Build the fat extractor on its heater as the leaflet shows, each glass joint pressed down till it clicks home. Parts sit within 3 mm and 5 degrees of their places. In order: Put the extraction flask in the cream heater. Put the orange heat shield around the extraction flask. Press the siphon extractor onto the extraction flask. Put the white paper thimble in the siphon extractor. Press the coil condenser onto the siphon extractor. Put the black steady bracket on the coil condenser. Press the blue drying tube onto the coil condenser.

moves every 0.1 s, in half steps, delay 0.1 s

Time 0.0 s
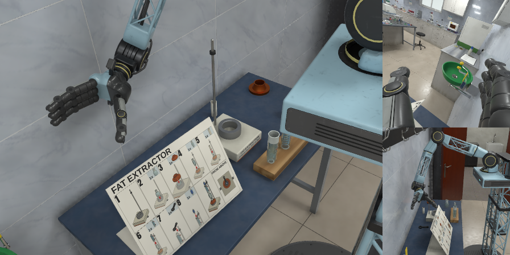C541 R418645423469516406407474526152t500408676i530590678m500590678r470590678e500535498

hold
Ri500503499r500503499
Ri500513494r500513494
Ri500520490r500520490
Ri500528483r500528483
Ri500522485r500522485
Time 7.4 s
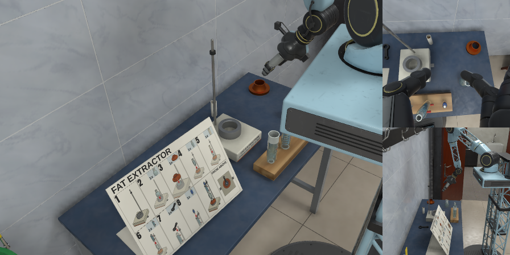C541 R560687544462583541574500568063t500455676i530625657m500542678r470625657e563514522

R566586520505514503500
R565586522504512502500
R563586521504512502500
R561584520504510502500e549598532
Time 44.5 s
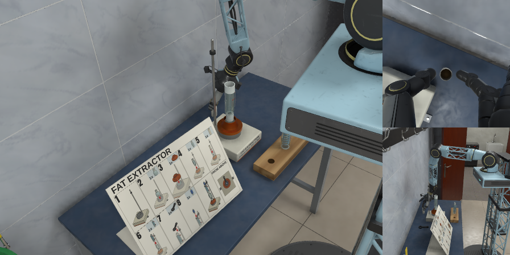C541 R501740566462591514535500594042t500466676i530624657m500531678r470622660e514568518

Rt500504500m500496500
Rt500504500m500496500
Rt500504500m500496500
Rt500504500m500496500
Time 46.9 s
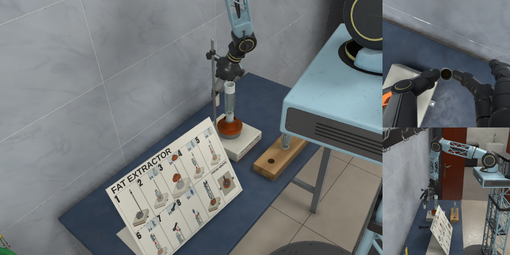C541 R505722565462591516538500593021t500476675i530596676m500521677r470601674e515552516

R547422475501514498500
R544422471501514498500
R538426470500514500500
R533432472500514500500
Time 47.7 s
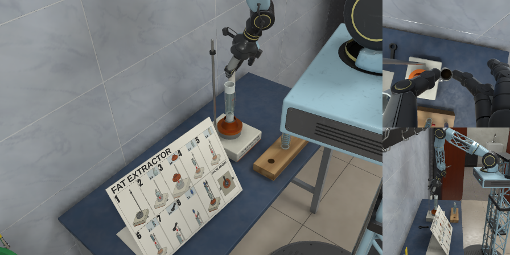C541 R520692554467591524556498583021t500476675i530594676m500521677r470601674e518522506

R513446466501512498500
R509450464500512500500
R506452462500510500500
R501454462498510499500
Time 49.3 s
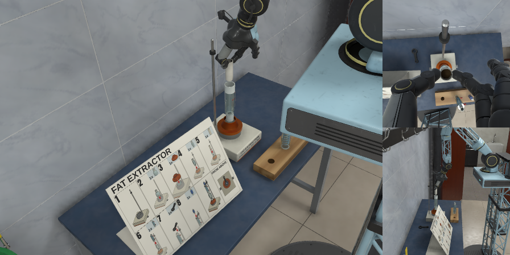C541 R515665523476592532575497566021t500476675i530594676m500521677r470601674e512491471

hold
hold
hold
R504508502
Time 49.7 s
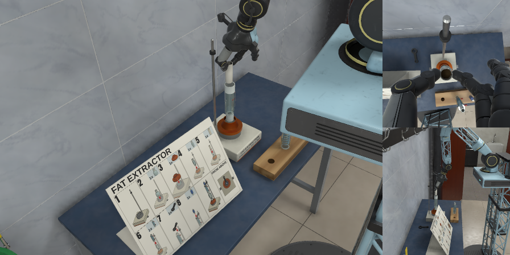C541 R515667523475591532575497566021t500476675i530594676m500521677r470601674e510493472

R508516502503500499500
R506522501
R502524501
R500536500
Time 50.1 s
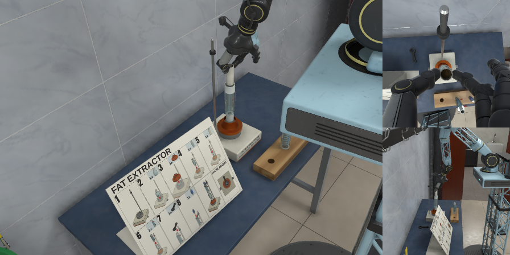C541 R516670523476591533575496566021t500476675i530594676m500521677r470601674e507497473

R500544500
R500546500e476548521
R498540499e481540519
R502524501e487526511
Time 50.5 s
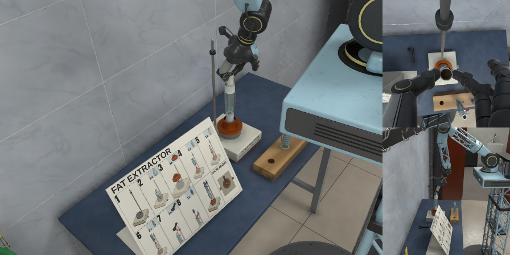C541 R516679523476591533575496566021t500476675i530594676m500521677r470601674e501506476

Re494510504
hold
hold
R501506498
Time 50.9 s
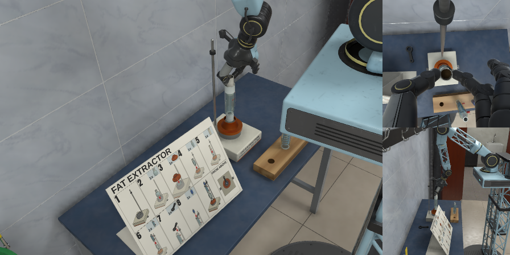C541 R516681524476591533575496566021t500476675i530594676m500521677r470601674e500509478

R498510499
R498512499
R500512500
R500508500
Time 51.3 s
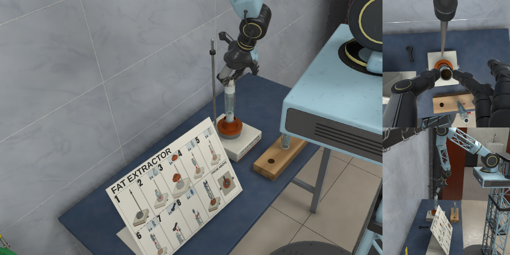C541 R516683523476591533575496566021t500476675i530594676m500521677r470601674e499511478

hold
hold
hold
R502502501t500504499m500493498
R500504500t500501500m500499500
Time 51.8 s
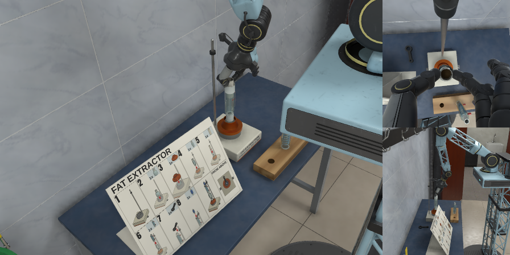C541 R516684523476591533575496566021t500476675i530594676m500521677r470601674e498512479

Rt500499500m500501500
hold
Rt500499500m500500499
Rt500498500i500502499m500501500r500502499
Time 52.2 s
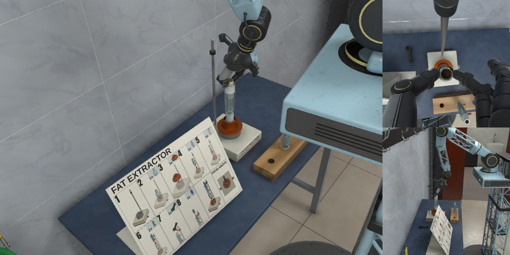C541 R516684523476591533575496566025t500475675i530594676m500523678r470601674e498513479

Rt500494500i500506498m500505500r500504497
Rt500490500i500517491m500510500r500513492
Rt500488500i500520489m500512500r500517488
Rt500490500i500519488m500510500r500514490
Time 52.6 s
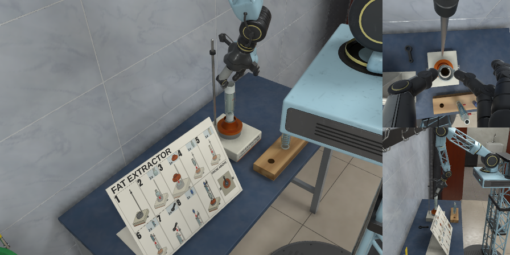C541 R516684523476591533575496566037t500468676i530605671m500529678r470609669e498513479

Ri500514490r500510492
Ri500509493r500508494
R502496501i500505495
R504482497i500503497r500503497
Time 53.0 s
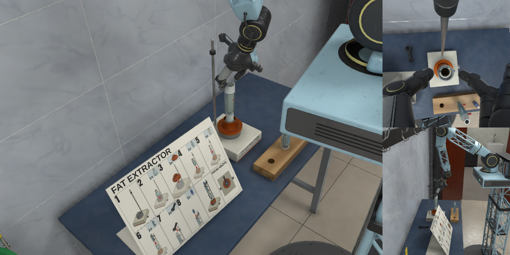C541 R516684523476591533575496566053t500461676i530623659m500537678r470623659e498513479

R508466493498502499500
R514468489498504499500r500503497
R524480488496508498500i500503497r500505496
R540498483495512497500
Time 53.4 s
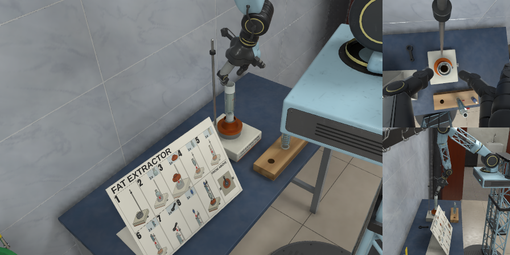C541 R518679522477592533576496565053t500460676i530621661m500537678r470621660e501507477

R557508477491516495500r500503497e519498521
R571516471489522495500i500503497e520504531
R573520472488526494500e509514527
R570526473486526493500i500503497e499524524
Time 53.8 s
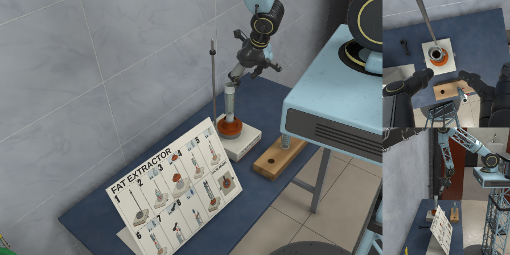C541 R531681517484594530584497554053t500460676i530619662m500537678r470625656e504507480

R565528475486526493500i500503497
R567532474485528494500i500503497
R572536474483530494500
R573542472482530495500
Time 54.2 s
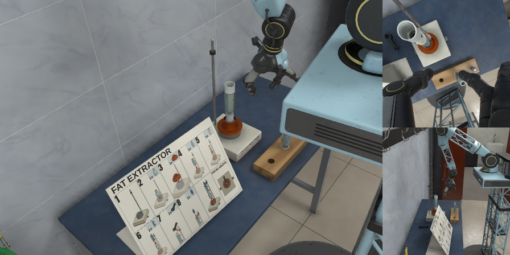C541 R545687511493597522593499536053t500460676i530616664m500537678r470625656e506512487

R573546472482530495500
R570550473483528498500e563542584
R566550476485526499500i500506495
R553544480488520501500
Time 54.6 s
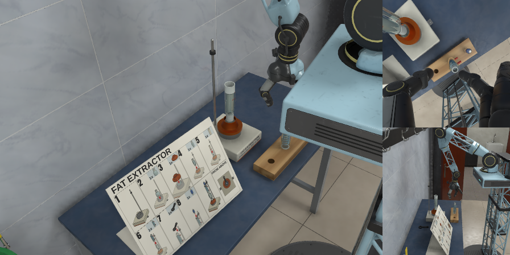C541 R560697505499599511599499516053t500460676i530616665m500537678r470625656e515520503

R536538487491512500500
R519536494496506500500i500505496
R508536497i500505496
R502524501i500505496
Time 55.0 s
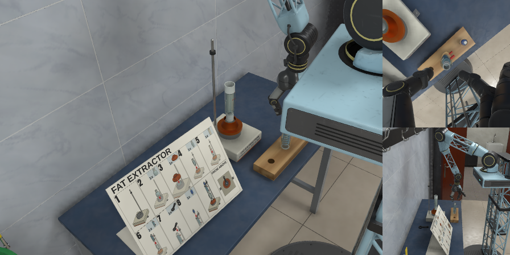C541 R567706503499600506600500507053t500460676i530620662m500537678r470625656e523530513

Ri500504496
hold
Ri500503497
R500502500t500501500i500503497m500499500
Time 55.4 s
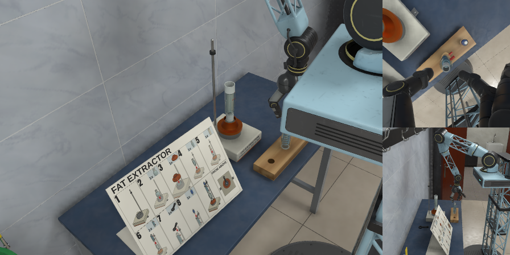C541 R567708503500600506600500507053t500460676i530621660m500537678r470625656e522533514

R500512500t500505500m500495500
R502524501e501524512
R501532503t500505500
R501532503498502499500t500505500m500496500
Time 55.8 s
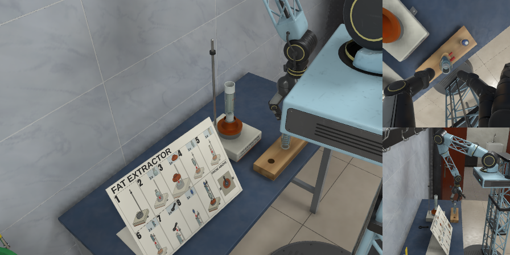C541 R567711503500600506600500507046t500464676i530621661m500533678r470625656e521536515

R500528500t500505500m500496500
R498522499500500500500t500505500m500496500
R498514499t500504500m500496500
Rt500504500m500496500
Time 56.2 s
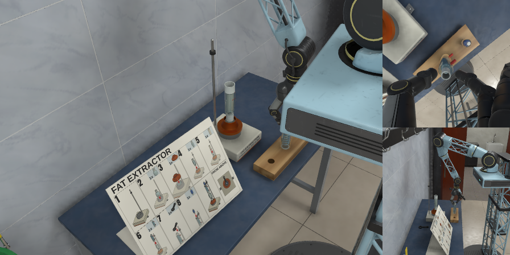C541 R567716503500600505600500507037t500469676i530621661m500529678r470625656e521542517

Rt500504500m500496500
Rt500504500m500496500
Rt500504500m500496500
Rt500504500m500496500
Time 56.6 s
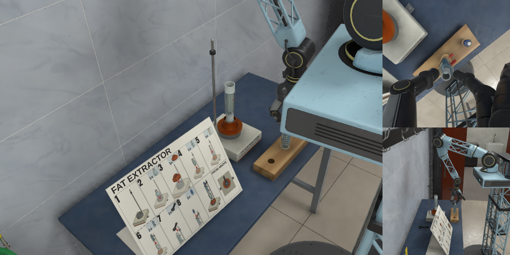C541 R567717503500600505600500507027t500474676i530621661m500524678r470625656e520543517

Rt500504500m500496500
Rt500504500m500496500
Rt500504500m500496500
Rt500504500m500496500
Rt500499500m500499500
R500498500t500509496i500502498m500485494r500496503
R500488500t500519492i500499501m500471486r500493506
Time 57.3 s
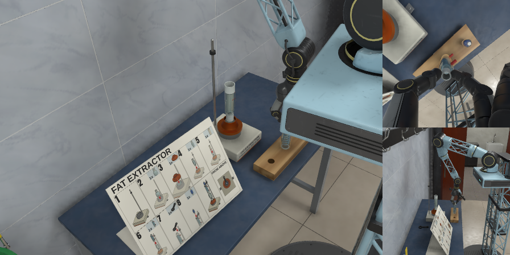C541 R567717503500600505600500507017t500479676i530621661m500519678r470625656e520543517

R500476500t500526488i500495504m500462479r500493506
R501464498i500493505r500492506
R501458498t500525488i500492506m500463479r500492506
R499458502i500492506r500492506
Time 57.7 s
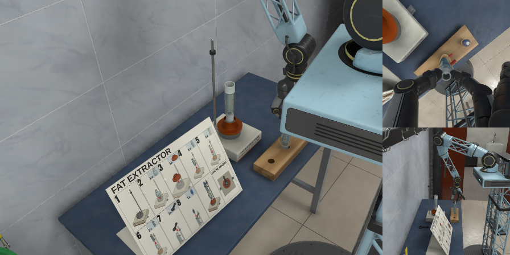C541 R567713503500600505600500507013t500481675i530615665m500517677r470618663e521539516

R502466501i500492505r500492505e517458493
R502480501i500495503r500492505e515478497
Rr500492505e507492499
Ri500496502r500492505
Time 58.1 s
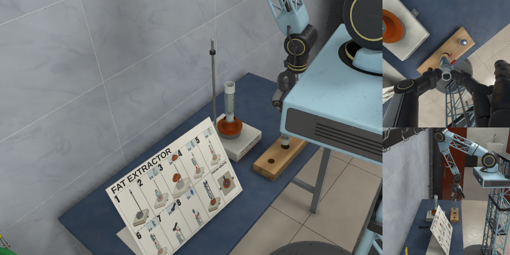C541 R567706503500600505600500507013t500481675i530606671m500517677r470607670e524530514

Rr500492504
R500496500i500495503r500494503
R495480502i500496502r500495502
R489458503
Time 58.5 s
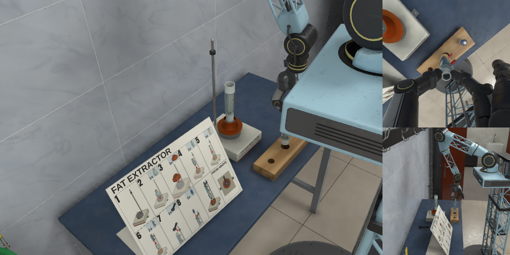C541 R567705503500600505600500507013t500481675i530602673m500517677r470598675e524530514

R476434508
R466418514i500498501r500498501e510398445
R460412517501500498500e512392432
R458414517e537392438
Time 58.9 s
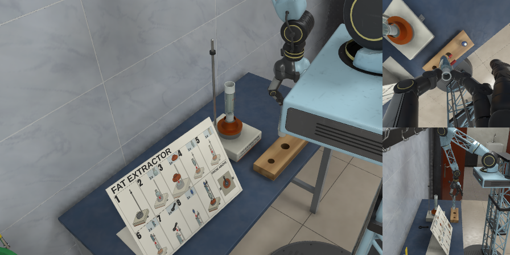C541 R563693505500600505600500507012t500481675i530599675m500517677r470596676e526514507

R458416517e566394446
R457418518e588398455
R457426518498500499500e597412464
R458434517e599430474
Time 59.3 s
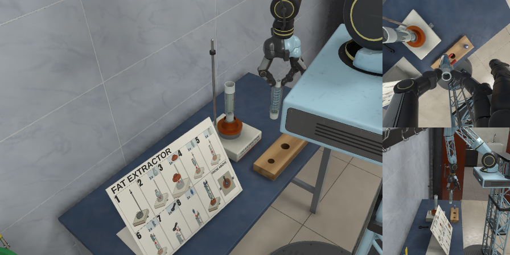C541 R554675509501600506600499507012t500481675i530598675m500517677r470594676e536492494

R461440518500500500500e603444483
R461440518e604454486
R453438516498502499500e600460484
R450438519
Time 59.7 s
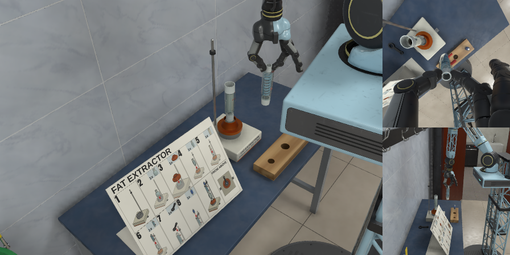C541 R545662512502600506600498507012t500481675i530598675m500517677r470594676e555479489

R450446519
R449452521
R446456522
R444462521
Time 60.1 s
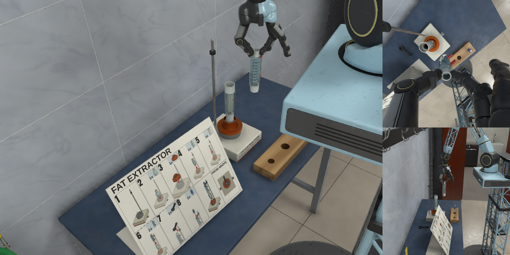C541 R536651516503600506600497506012t500481675i530598675m500517677r470594676e567474485

R447470520500500500500
R447478520
R447482520
R452490518
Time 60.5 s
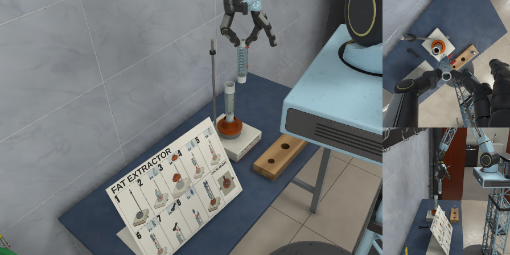C541 R525644520503600506600496506012t500481675i530598675m500517677r470594676e568473484

R458498517
R471510512
R486522506
R497520501e478510509
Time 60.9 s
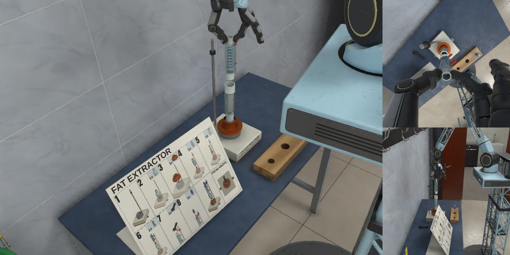C541 R515643524503600506600497506012t500481675i530598675m500517677r470594676e565476487

R500508500e485502499
Re495500497
hold
hold
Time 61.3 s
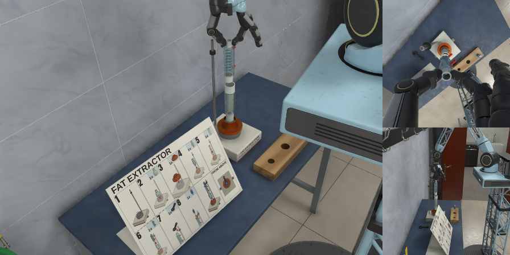C541 R514646524503600506600497506012t500481675i530598675m500517677r470594676e563477488

R501504498
R503512499
R503516499
R502516501
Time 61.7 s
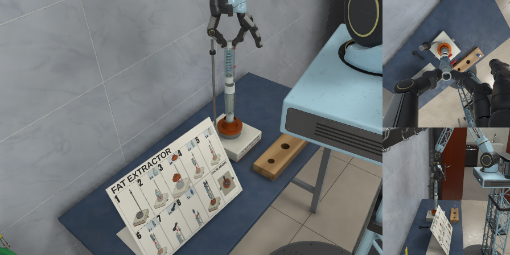C541 R514647524503600506600497506012t500481675i530598675m500517677r470594676e562478489

R500516500500498500500
R500516500501496498500
R500510500
R498504499500498500500
